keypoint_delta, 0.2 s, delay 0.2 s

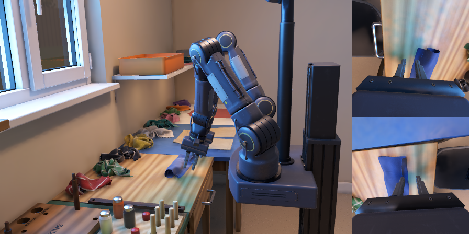R 82 550 1565, -23 97 6, 94 24 -24, 31. L 38 547 1403, -28 96 7, -94 -29 21, 25. Base. Camera 1353, -1 23 97, 100 4 0

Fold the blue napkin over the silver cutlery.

R479476498512510498545501489 L487472484516509491532502497 B500500500
